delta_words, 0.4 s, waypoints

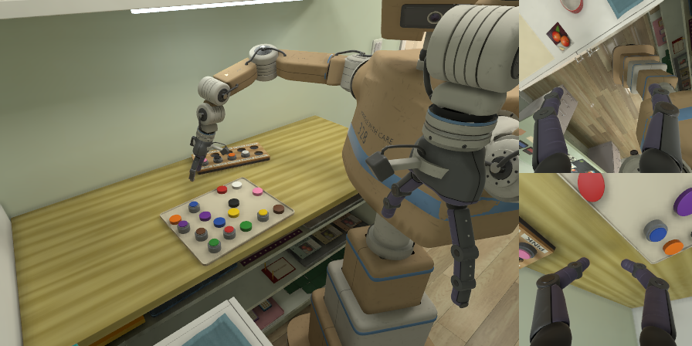R -240 567 939, -34 94 6, -17 1 -99, 48, tips 0 -33 146, 0 32 147. L 193 291 291, 0 100 0, -17 0 98, 126, tips 0 75 146, 0 -74 147. Base. Camera 661, -2 52 85, 100 3 0

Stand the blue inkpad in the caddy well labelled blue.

R right 3 down 27 near 90 cw 5 open 1t500500500i500500500 L near 2 tipaway 0 B500500500
